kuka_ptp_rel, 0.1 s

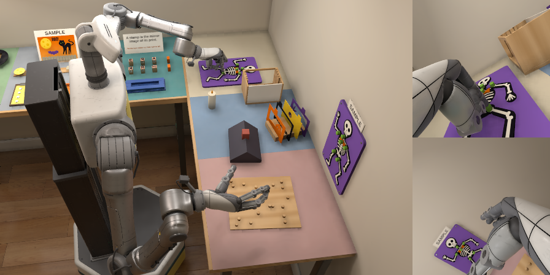R joints -9 26 54 144 -122 60 -93, 435 -403 295, 84 54 2, 54 -84 0, 104, tips 9 -10 133, 25 112 135, 7 113 135, -11 113 131. L joints 12 83 -23 113 -149 29 -119, 597 414 36, 44 -9 -89, -90 1 -44, 0, tips 22 -47 87, 19 -49 133, 6 -47 81, -11 -43 71. Torso joints 633. Base. Camera 148 -1020 1233, 16 64 -75, 97 -25 0

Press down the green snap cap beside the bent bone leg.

R: PTP_REL {A1 -0.02, A2 -0.05, A3 -0.05, A4 -0.01, A5 -0.03, A6 -0.05, A7 -0.05}
